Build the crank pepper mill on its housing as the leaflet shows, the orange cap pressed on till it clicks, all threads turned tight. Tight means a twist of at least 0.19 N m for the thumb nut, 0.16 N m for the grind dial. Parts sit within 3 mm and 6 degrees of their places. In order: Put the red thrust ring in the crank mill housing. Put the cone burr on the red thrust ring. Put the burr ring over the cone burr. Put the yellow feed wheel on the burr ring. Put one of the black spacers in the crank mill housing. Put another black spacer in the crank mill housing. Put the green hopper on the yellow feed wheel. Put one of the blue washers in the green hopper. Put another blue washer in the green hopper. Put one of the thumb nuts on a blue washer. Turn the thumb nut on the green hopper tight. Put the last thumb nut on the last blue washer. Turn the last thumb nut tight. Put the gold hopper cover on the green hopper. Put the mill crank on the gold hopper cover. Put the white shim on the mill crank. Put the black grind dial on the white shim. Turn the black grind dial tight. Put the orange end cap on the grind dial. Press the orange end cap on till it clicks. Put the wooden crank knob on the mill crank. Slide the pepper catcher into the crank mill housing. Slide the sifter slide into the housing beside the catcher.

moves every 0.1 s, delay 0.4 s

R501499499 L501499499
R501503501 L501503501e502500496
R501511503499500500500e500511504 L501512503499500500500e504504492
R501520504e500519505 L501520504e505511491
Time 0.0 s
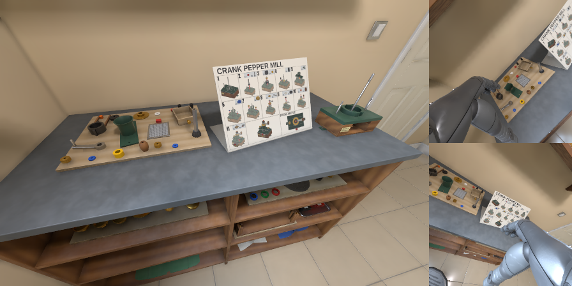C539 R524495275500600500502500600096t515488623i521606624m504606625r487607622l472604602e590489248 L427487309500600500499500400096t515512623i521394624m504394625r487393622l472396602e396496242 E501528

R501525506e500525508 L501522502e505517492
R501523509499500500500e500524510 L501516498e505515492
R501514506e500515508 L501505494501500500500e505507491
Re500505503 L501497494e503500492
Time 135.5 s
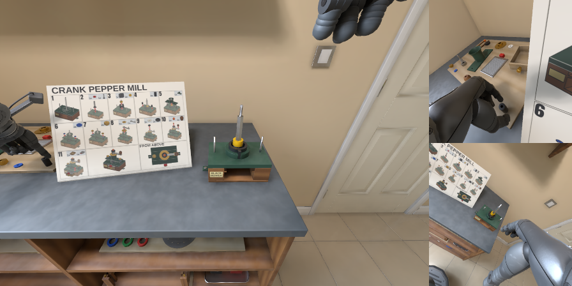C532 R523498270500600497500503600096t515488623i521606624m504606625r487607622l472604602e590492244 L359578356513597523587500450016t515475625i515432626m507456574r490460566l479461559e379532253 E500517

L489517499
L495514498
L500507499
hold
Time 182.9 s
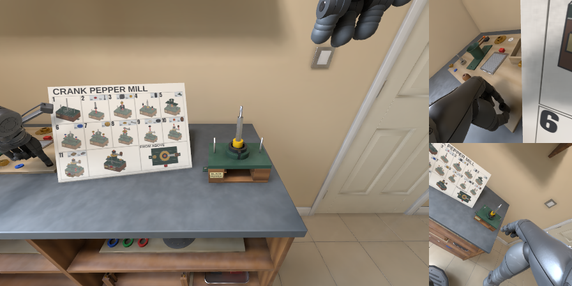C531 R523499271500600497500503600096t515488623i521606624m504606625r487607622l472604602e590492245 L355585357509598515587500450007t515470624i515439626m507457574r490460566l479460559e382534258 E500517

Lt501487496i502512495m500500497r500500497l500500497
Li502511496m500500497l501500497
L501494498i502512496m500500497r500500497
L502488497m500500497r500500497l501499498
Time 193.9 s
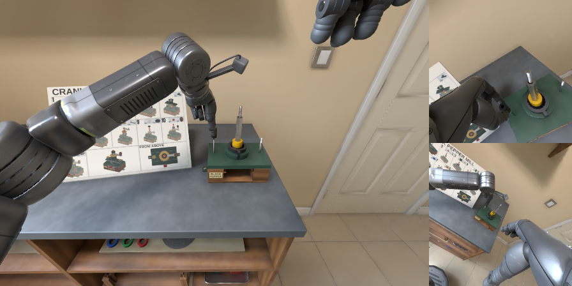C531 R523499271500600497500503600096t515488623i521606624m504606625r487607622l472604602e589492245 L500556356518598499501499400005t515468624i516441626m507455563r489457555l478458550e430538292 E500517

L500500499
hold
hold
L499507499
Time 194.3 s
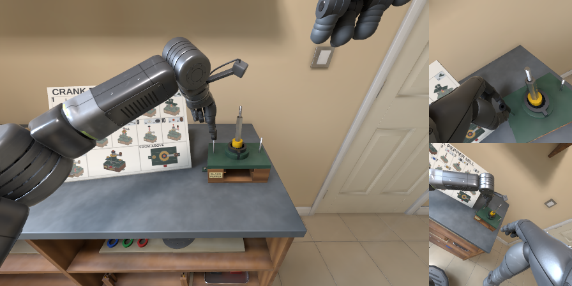C531 R523499271500600497500503600096t515488623i521606624m504606625r487607622l472604602e589492245 L500558356517598499501499400005t515468624i516441626m507455563r489457555l478458550e429540292 E500517

L499515499
L499523499
L499524499e492513501
L500522499e494510501
L500516498
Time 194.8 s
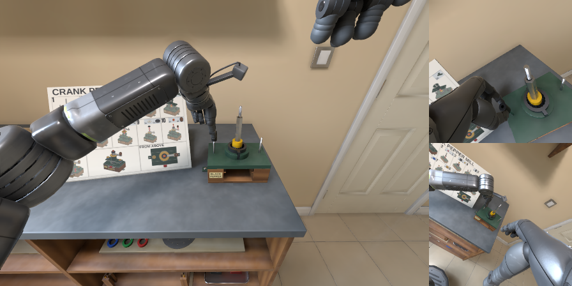C531 R523499271500600497500503600096t515488623i521606624m504606625r487607622l472604602e589492245 L500561356518598499501499400005t515468624i516441626m507455563r489457555l478458550e428541292 E500517

L500507499
hold
L500499499
hold
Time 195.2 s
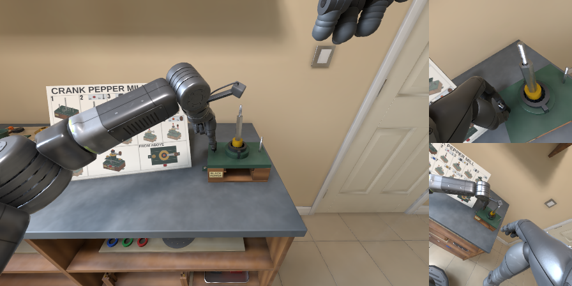C532 R523498270500600497500503600096t515488623i521606624m504606625r487607622l472604602e589492244 L500569355517598499501499400005t515468624i516441626m507455563r489457555l478458550e426545292 E500517

hold
Lt501494498i501506498
Lt500499500i500501500
Lt500501500i500499500
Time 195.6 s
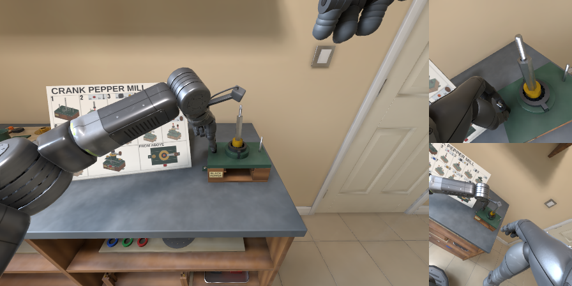C532 R523499270500600497500503600096t515488623i521606624m504606625r487607622l472604602e589492244 L500570355518598499501499400005t515468624i516441626m507455563r489457555l478458550e426545292 E500517

Lt500502500i500499500
Lt500502500i500498500
Lt500503500i499497500
Lt500506500i499492500m500501504r500502504l501502503
Lt500504500l500501503
Li500495499m499501508r500502507l500501504
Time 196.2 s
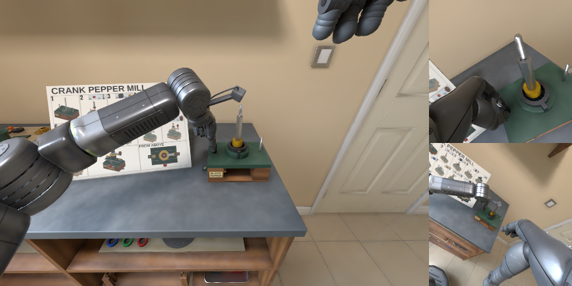C532 R523499270500600497500503600096t515488623i521606624m504606625r487607622l472604602e589492244 L500570355518598499501499400008t515470624i516440626m507455563r489457555l478458550e426545292 E500517

Lr500500504l500501502
Lm500499504r500500503l501502504
Lm500500502r500500502
L497495499m500500502r500500502l501501503
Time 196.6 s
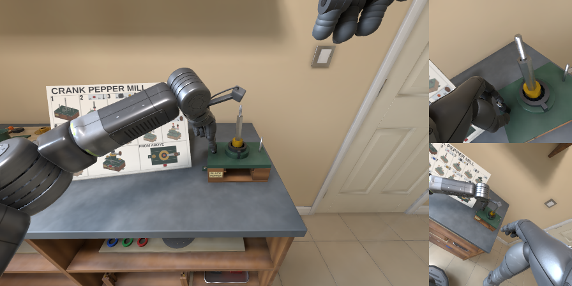C532 R523499270500600497500503600096t515488623i521606624m504606625r487607622l472604602e589492244 L500570355518598499501499400016t515475624i515432626m507456567r490459559l478459553e426545292 E500517

L494489499m500500502r500500502
L489485499m500500502r500500502l501500502
L483486499
L483490499r500501501l500500501
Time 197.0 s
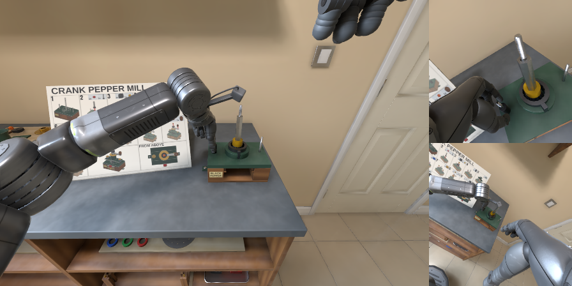C532 R523499270500600497500503600096t515488623i521606624m504606625r487607622l472604602e589492244 L500570355517598499501499400016t515475624i515431625m506456572r490459563l478461557e426545292 E500517

L490495499
hold
L500499499
hold
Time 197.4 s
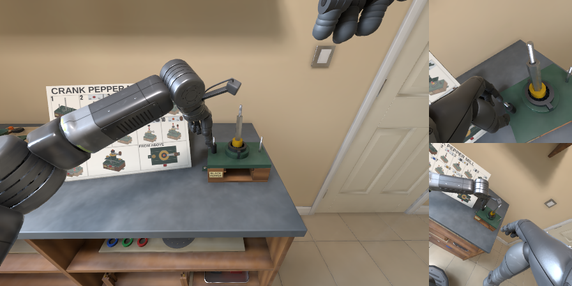C532 R523498270500600497500503600096t515488623i521606624m504606625r487607622l472604602e589492244 L495565355518598499501499400016t515475624i515431625m506457574r490459566l479461559e422544291 E500517

L498499498
L486498496500496500500
L473496494500491500500
L457494492500485500500e473495489
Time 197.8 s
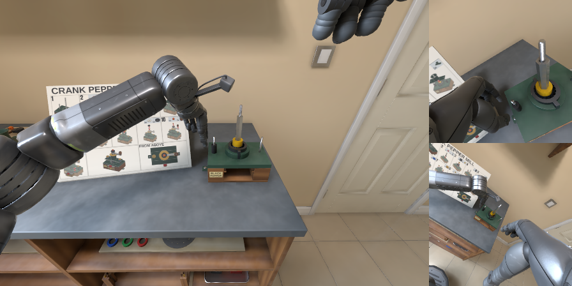C532 R523499270500600497500503600096t515488623i521606624m504606625r487607622l472604602e589492244 L494564355518598499501499400016t515475624i515431625m506457574r490460566l478461559e422544291 E500517

L447493490500482500500
L442493489500480500500
L441493489500480500500
L442493489500480500500
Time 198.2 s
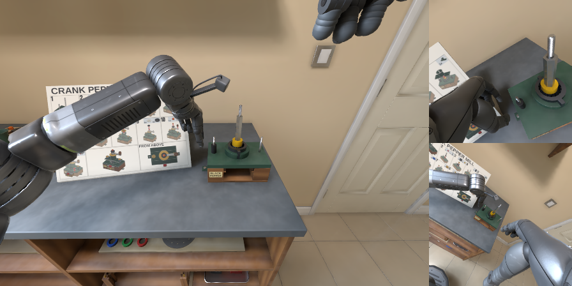C532 R523499270500600497500503600096t515488623i521606624m504606625r487607622l472604602e589492244 L487564354518598501509499400016t515475624i515431625m506457574r490460566l478461559e416543288 E500517

L442493489500480500500e471496480
L442493489500480501500
L442493489500480501500
L442493489500480501500
